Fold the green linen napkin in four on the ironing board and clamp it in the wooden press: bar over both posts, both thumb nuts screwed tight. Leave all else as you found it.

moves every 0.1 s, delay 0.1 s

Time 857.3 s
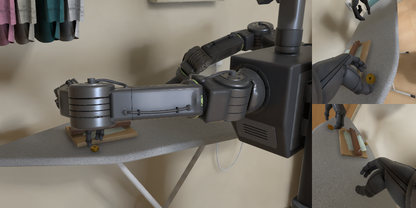C519 R508611567500600500405500532030t513518604i520560605m506560605r492534555l482533550e593554601 L449624522500600499466499406040t513486604i520433605m505434605r492466555l482467550e465564434

L501512500t501486498i500508499m500508499r500500498l500499498
Lt500497500i500502500m500502500r499500500l501500500
L502502499t500504500i500499500m500499500l500500501
Lr500500501l500500501
hold
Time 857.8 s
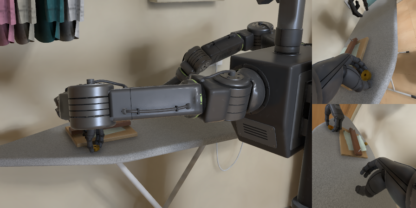C519 R508611567500600500405500532030t513518604i520560605m506560605r492534555l482533550e593554601 L449628522500600500466500406033t513482604i520436605m505437605r491467555l482467550e465564434

hold
Lt500494500i500505500m500505500
Lt500494500
hold
Lt500496500i500505500m500505500
Lt500496500i500505500m500505500
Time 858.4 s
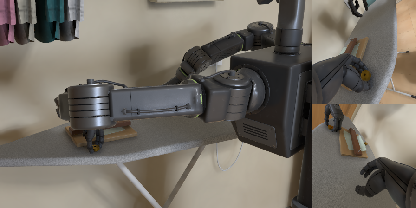C519 R508611567500600500405500532030t513518604i520560605m506560605r492534555l482533550e593554601 L449628522500600500466500406028t513480604i520440605m505440605r492466555l482467550e465564434

Li500505500
Lt500501500i500505500m501500500
Lt500497499i500501499m500501499
Lt500492498i500503499m500503499r500500499l500500499
Lt501488497m500505498r500500497l501500498
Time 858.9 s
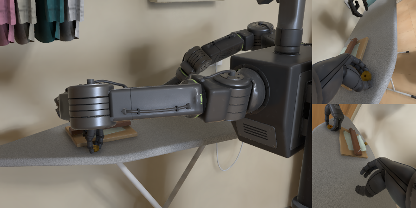C519 R508611567500600500405500532030t513518604i520560605m506560605r492534555l482533550e593554601 L449628522500600500466500406024t513480605i520444606m505443605r492466555l482467550e465564434

Lt501492498m500504499
Li499504499l501500498
Lr500500498l500500498
Lt500492499m500505499r500500498
Lr500500498l500500498
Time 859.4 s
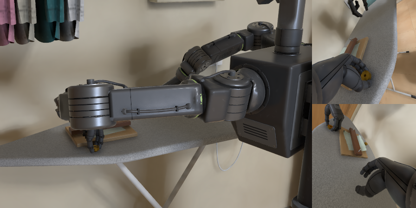C519 R508611567500600500405500532030t513518604i520560605m506560605r492534555l482533550e593554601 L449628522500600500466500406022t513478604i520444605m505443605r492466552l482467547e465564434

Lr500500498
Lt501491498i500505499r500500498l500499498
Lr500499498
L501494500m500505498l500499498
L501484501t501490497r500499499
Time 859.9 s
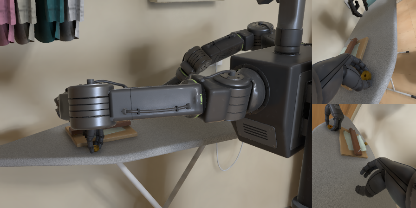C519 R508611567500600500405500532030t513518604i520560605m506560605r492534555l482533550e593554601 L449628522500600500466500406021t513478605i520444605m505444605r492466549l482466544e465564434

L503470503r500499499l500499499
L505457507
L508457516500497500500
L512469527500491500500
L517483539500485500500r499499499
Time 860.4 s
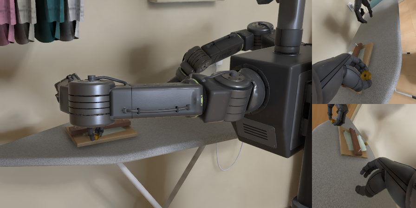C519 R508611567500600500405500532030t513518604i520560605m506560605r492534555l482533550e593554601 L450617524500600500466500406021t513478604i520444605m506444605r492465548l482465543e465561434

L521492549500481500500e493483536
L524497555500480500500
L526498558500479500500t501489498i499505499m500506498
L526499558501479501500
L526499557501480501500
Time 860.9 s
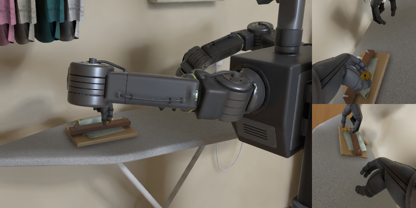C519 R508611567500600500405500532030t513518604i520560605m506560605r492534555l482533550e593554601 L458613543500600499490499400021t513478604i520444605m506444605r491464547l482465543e462555448

L523499550501483501500t501489497e504483553
L518499540501486500500e506485544
L513499527501491500500e505491531
hold
L503499506501498501500
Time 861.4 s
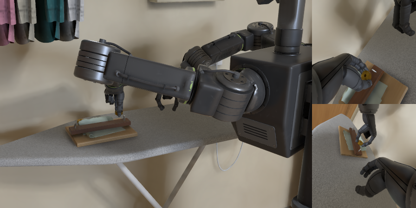C519 R508611568500600500405500532030t513518604i520560605m506560605r492534555l482533550e593554601 L466613563500600499514499401021t513477604i520444605m506444605r491464547l482465543e464548468

Lt501493498i499504499m499504498
hold
hold
L502500499
L504500500
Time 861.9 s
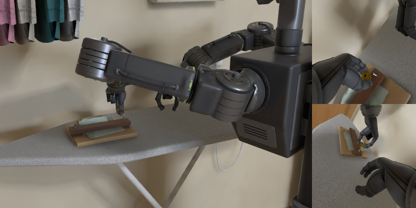C519 R508611568500600500405500532030t513518604i520560605m506560605r492534555l482533550e593554601 L466613564500600500515500401021t514478604i520444605m505444605r491464547l482465543e464548469

L505500501
L507500502
L507501502
L508502502
L508502502
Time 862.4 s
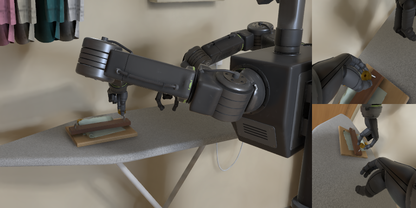C519 R508611568500600500405500532030t513518604i520560605m506560605r492534555l482533550e593554601 L468613564500600500515500401021t514478604i520444605m505444605r491464547l482465543e464548470

L506502502
L504503501
L503504500
L502505500
L501505499
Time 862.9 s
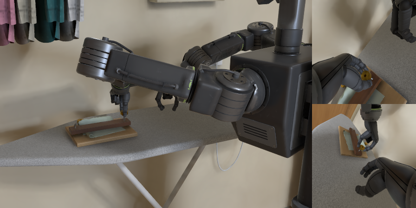C519 R508611568500600500405500532030t513518604i520560605m506560605r492534555l482533550e593554601 L470615565500600500515500401021t514478604i520444605m505444605r491464547l482465543e464548471

L501505499t499492498m500503499
L501506499
L501506499
L501506500
L501505500
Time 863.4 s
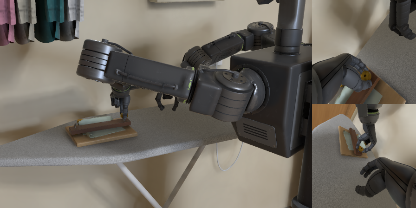C519 R508611568500600500405500532030t513518604i520560605m506560605r492534555l482533550e593554601 L470618565500600500515500401021t512478604i520444605m505444605r491464547l482465543e464550471

L501504499
L501503499
L501499499t502491498m500504499
Li499505499m500505499
hold
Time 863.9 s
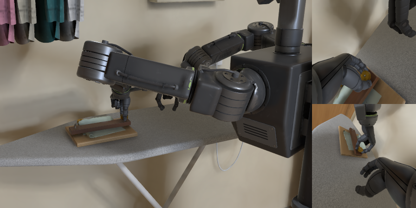C519 R508611568500600500405500532030t513518604i520560605m506560605r492534555l482533550e593554601 L470619565500600500515500401021t513478604i520444605m505444605r491464547l482465543e464550472

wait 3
Li499504499
Lt500496499i500502499m500502499
Lt500501500i500499500m500499500
hold
Lt500502500i500498500m500498500
Lt500502500i500498500m500498500
Lt500504500i500496500m500496500
Lt500506500i500493500m500494500r500500503l501502502
Lr500501503l500501502
Lr500502506l500502505
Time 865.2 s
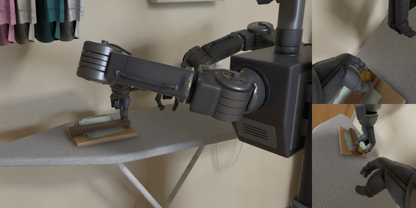C519 R508611568500600500405500532030t513518604i520560605m506560605r492534555l482533550e593554601 L470619565500600500515500401035t512484604i520436605m505436605r491465549l482466544e464550471

Li500499500r500501503l500501504
Lr500500503l500500502
Lr500500502l501500501
L500492500l501500501
L499483500r500500502l501501502
L490479503500497500500l500500501
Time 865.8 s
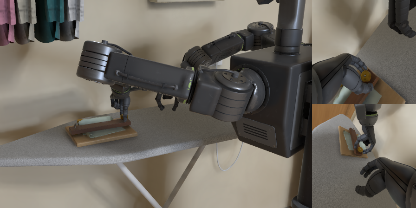C519 R508611568500600500405500532030t513518604i520560605m506560605r492534555l482533550e593554601 L470618565500600500515500401038t512486604i520435605m505435605r491466554l482467548e464550471

L478482507500493500500r500500501l500500501
L464488513500489500500
L452496517500486500500
L445500519500484500500e504508524
L442502520500483500500e506509528
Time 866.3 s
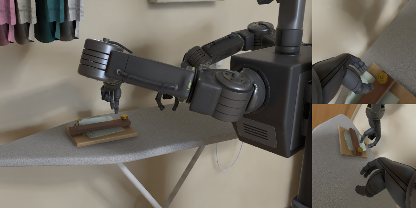C519 R508611567500600500405500532030t513518604i520560605m506560605r492534555l482533550e593554601 L459612569500600499525499403038t512486604i520435605m505435605r491466555l482467550e464549473

L443502519501483501500
L446503518501482501500
L452507516501484501500
L459514514500488501500
L470520510500492501500
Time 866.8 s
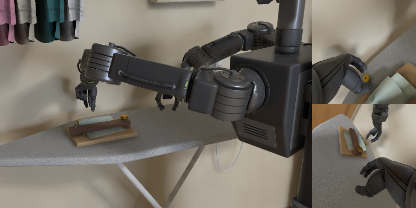C519 R508611568500600500405500532030t513518604i520560605m506560605r492534555l482533550e593554601 L437614577501600500546499411038t512486604i520435605m505435605r491466555l482467550e467554485

L482523505
L492518502
L498511500
L500504499501500501500
hold
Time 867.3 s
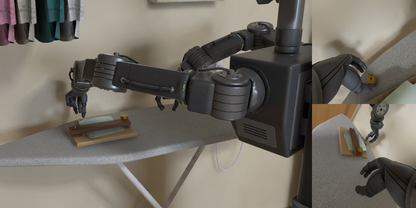C519 R508611568500600500405500532030t513518604i520560605m506560605r492534555l482533550e593554601 L428621580501600499552499415038t512486604i520435605m505435605r491466555l482467550e469562492

hold
hold
hold
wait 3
L502506499
L502514499
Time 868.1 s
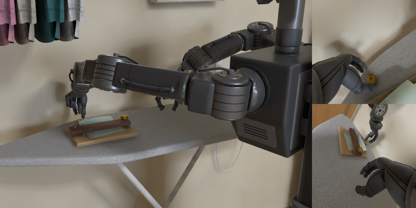C519 R508611568500600500405500532030t513518604i520560605m506560605r492534555l482533550e593554601 L428622580500600500552500415038t512486604i520435605m505435605r491466555l482467550e469562492

L502518499500500501500
L501518500
L501512499
L501506499
hold
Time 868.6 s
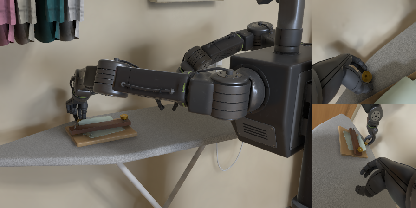C519 R508611568500600500405500532030t513518604i520560605m506560605r492534555l482533550e593554601 L428628580500600500552500415038t512486604i520435605m505435605r491466555l482467550e469565493

L502500499
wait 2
Rt500505501i500495500m500495501 Lt500495500i500505500m500505500
Rt500510501m500490501
Rt500505500i500494500m499495500 Li500505500m500505500
Rt500506500i500494500m499494500 Lt500497500i500505500m500505500
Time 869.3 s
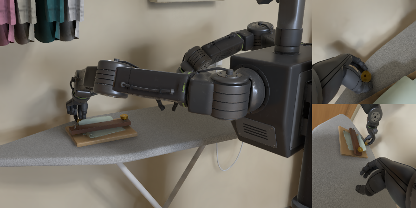C519 R508611568500600500405500532019t513524605i520556605m506554606r492534555l482533550e593554601 L428628580500600500552500415030t513482604i520440605m505440605r491466555l482467550e469566493

Rt500503499i500499500m500498499 Lt500497500i500505500m500505500
Rt500507498i499498499m500496499r500500499l500500499 Lt500497500i500505500m500505500
Rt500501500i500499500m500499500r500500501l500499500 Lt500497500i500505500m500505500
Rt500504499i499496499m500498499r500500499l500500499 Lt500499500i500501500m500501500
Rt500498501i500499500m500500501r500500501l500500501 Lt500495499i500502499m500502499
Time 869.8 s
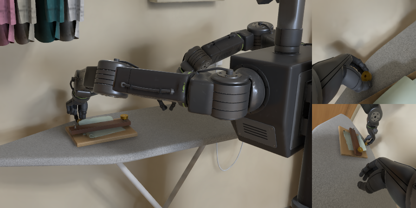C519 R508611568500600500405500532010t513529604i520552605m505550605r492533555l482533550e593554601 L428628580500600500552500415023t513480604i520445606m505445606r491466555l482467550e469566493

Rt500501500m500499500 Lt501490498i499504498m500503498r500500497l500500498
Rt500498501i500500501m500501501 Lt501488497i499506498m500505498l501500498
hold
Ri500499500m500501500 Lt501488497m500505498r500500498l501499498
Li499507498r500500498
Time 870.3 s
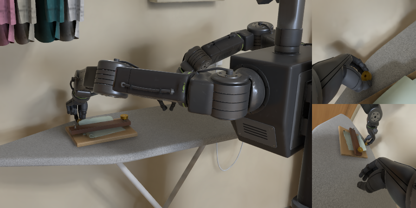C519 R508611568500600500405500532010t513528605i520551606m505551606r492534556l482533550e593554601 L428628580500600500552500415021t513478604i520445605m505445605r491466552l482467548e469566493

Lm500506498r500500498l500500498
hold
Lr500500498l500500498
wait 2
Lm500505498r500499498l500499499
R495499498 L502492499
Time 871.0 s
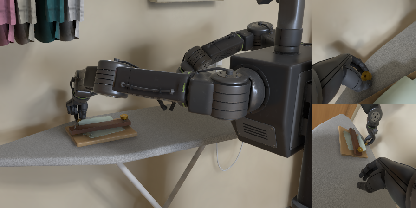C519 R508611568500600500405500532010t513528605i520550605m505551605r492534556l482533550e593554601 L428628580500600500552500415021t513478604i520445605m505446605r492466549l482466544e469566493

R484499497 L502480499e500489503
R468499495 L501466496500501500500
R453498492 L500455489500502500500r500499499l500499499
R442498490 L500459477500507500500
R435497489 L500471465500514500500
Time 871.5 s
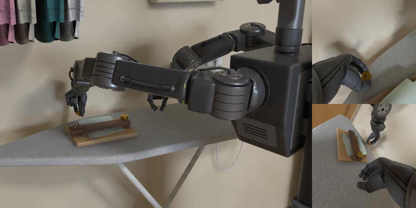C519 R494611566501600500405501532010t513528605i520550605m505551605r492534556l482533550e581555597 L428616577499600500550500414021t513478604i520445605m505445605r492464547l482465543e467558488

R432497489e445506465 L499485454500520499500
R431497489e446507460 L498494446500524499500
R434501489e448513457 L498498442500525499500
R439507490e452526456 L499499441500525499500
R453515492e463536463 L499499447500522499500
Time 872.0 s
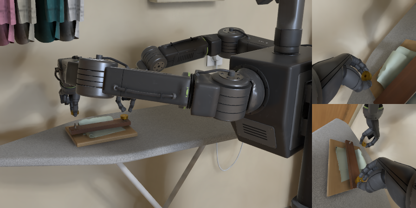C519 R469611562501600500405501531010t513528605i520550605m505551605r492534556l482533550e564557585 L427613559500600500525500403021t513479604i520445605m505446605r492464547l481465543e462559471

R472522495 L500499457500518500500
R488521498 L501499470499513500500
R497514500
hold
hold
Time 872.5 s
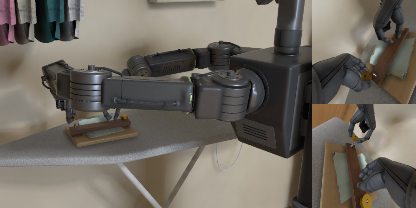C519 R459618561500600500405500532010t513528605i520550605m505551605r492534556l482533550e554568575 L426613545500600500505500400021t513478604i520445605m505446605r492464547l481465543e461562457

hold
L501499499
R502500500
R502502500
R502505500
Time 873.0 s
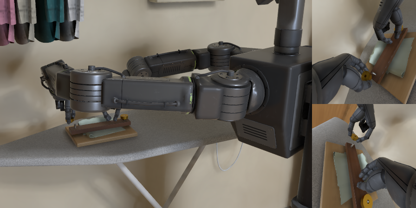C519 R459618561500600500405500532010t513528605i520550605m505551605r492534556l482533550e554568575 L426613544500600500505500400021t513478604i520445605m505446605r492464547l481465543e461562457

R502507500
R502508500
R502509500
R502510500
R501511500
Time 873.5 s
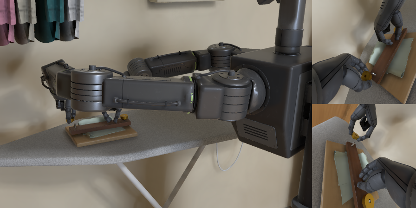C519 R459620560499600500405499532010t513529604i520550605m505551605r492534556l482533550e554569575 L427613544500600500505500400021t513478604i520445605m505446605r492464547l481465543e461562457

Rt500499500
hold
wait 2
Ri501501501
Rt500502500i500499500m500499500r500500499l500500499 L502500502
Rt501507498i500497499m500497499r500500498l500500498 L504500503
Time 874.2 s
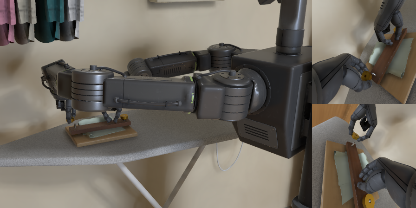C519 R459620560499600500405500532010t512528604i520550605m505551605r492534556l482533550e554569574 L427613544500600500504500400021t513478604i520445605m505446605r492464547l481465543e461562457

Rr500500497l501500498 L506501504
Rl501500498 L506501504
R501511501t501505499i500499500r500500498l501500498 L506502505t502488497i499506499e500497503
Rt501505499r500500498 L505503505e500498503
Rr500500498l500500498 L504503504e500499502
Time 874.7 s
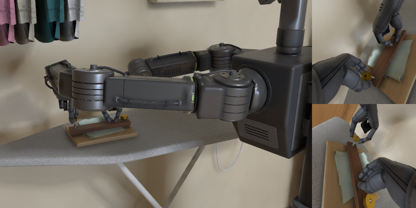C519 R459620560500600500405500531006t512529603i520548604m505548604r492533553l483533547e554569574 L429613546500600500505500400021t513478604i520445605m505446605r492464547l481465543e461562457

L503503503e500501501
Rr500500498l500500498 L502504502e500501501
Rt501504499r500501498l500501499 L501505501e500501501
Rl500501499 L500506500e500500501
L499507500e500501501
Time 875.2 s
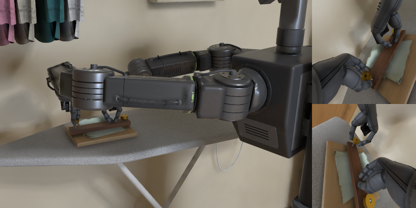C519 R459620560500600500405500531006t512529603i520548604m505548604r492534550l482534545e554569574 L430615546500600500504500400021t513478604i520445606m505446605r492464547l481465543e461562458

Rr499501500 L500507501
L500507501
Rt501505499r500501499 L500506501
Rr500501499 L500506501
Rl500501499 L500505500
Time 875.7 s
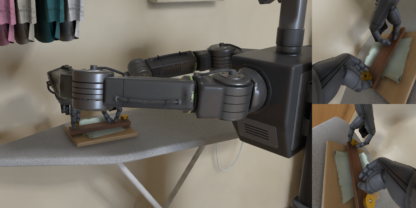C519 R459620560500600500405500531006t512529603i520548604m505548604r492535549l482534545e554569574 L430618547500600500505500400021t513478604i520445606m505446605r492464547l481465543e461562458

L500504500
hold
L500500501t500489497
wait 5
Lt500492498i500504499m500503499
L501500500t500498500i500501500m500501500
Lt500501500i500499500m500499500
Lt500501500i500498500m500499500
Lt500502500i500498500m500498500
Lt500502500i500498500m500498500
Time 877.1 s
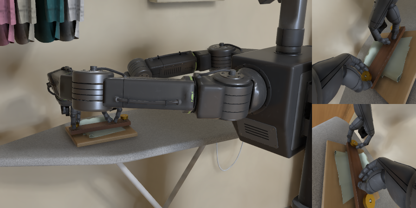C519 R459620560500600500405500531006t512529603i520548604m505548604r492536549l482535544e554569574 L430618546500600500505500400025t513480604i520443606m505443605r492464547l481465543e461563458

Lt500506500i500493500m500492500r500500501l500500501
Lt500506500i500492499m500490499r500501503l500501503
Li500493500m500492500l501503504
Lm500497500r500502505l500501503
Li500499500r500500503
Lr500500503l501501502
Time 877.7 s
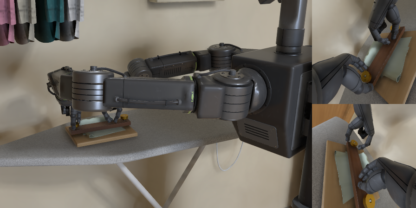C519 R459620560500600500405500531006t512529603i520548604m505548604r492536549l482535544e554569574 L430618546500600500505500400040t512486604i520434606m505434605r492465550l482467546e461563458

Lr500500503l501501503
Lr500500502
L500500503501500500500r500500502
L500499508505500500500r500500501l500500501
L498499513509498500500
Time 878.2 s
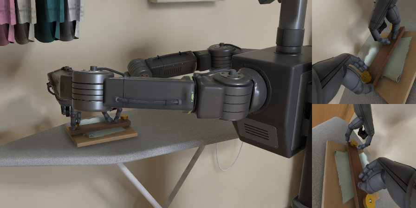C519 R459620560500600500405500531006t512529603i520548604m505548604r492536549l482535544e554569574 L430618547500600500505500400040t512487604i520435605m505434605r492466555l482467549e461563458

L493498512512493501500
L488498509512487501500
L486499508511483502500
L486499509510481502500t499492500
L491500511507481502500t499490500
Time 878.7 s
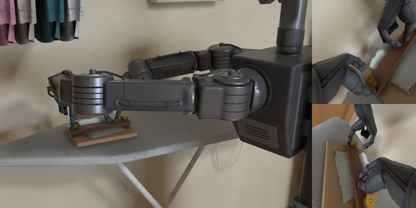C519 R459620560499600500405499531006t512529603i520548604m505548604r492536549l482535544e554569574 L427617550498599513516514402048t513494604i520435605m505434605r492466555l482468550e461564456

L495500512504481501500t501488500
L501500512502481500500t503488500e501482510
L506500510501481500500t506490500e501481511
L510500507500481500500t509492500
L512500504500480500500t511497500
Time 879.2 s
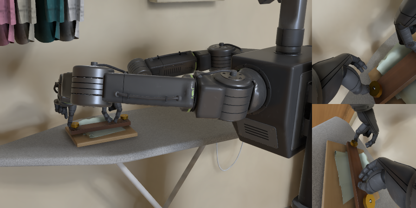C519 R459620560500600500405500531006t512529603i519548604m505548604r492536549l482535544e554569574 L425617554492598518543520412033t506480603i520435605m505434605r492466555l482468550e461558459

L511501499500480500500t510504501
L509501494500479501500t507508501
L506501490500480501500t504510502
L502500488501480501500t501509501
L498500487501480500500t498508501
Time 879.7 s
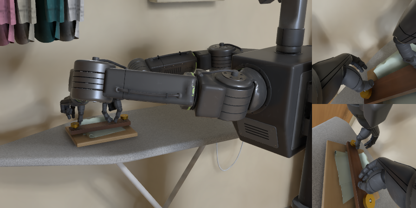C519 R459620560499600500405500531006t512530603i520548604m505548604r492536549l482535544e554569574 L429617553487598515565520427036t519483604i520435605m505434605r492466555l482468550e461558458

L493500486500480500500t497506500
L490501487500481500500t495504500
L486501488499481500500t494502500e500499506
L484501491499481500500e500498511
L483501494499481500500t492496500e500499514
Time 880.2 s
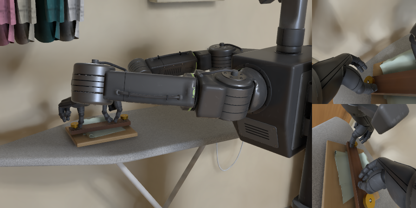C519 R460620560499600500405499531006t512530603i520548604m505548604r492536549l482535544e554569574 L426617548484598512581520445046t519493605i520435605m505434605r492466555l482468550e461559457

L485502499500481500500t492491500e501498518
L488502504500481500500t495488499e501501524
L492501508500481501500t499487499e502501526
L497500511500483501500t503488499e503499526
L502500514t506491500e503499524
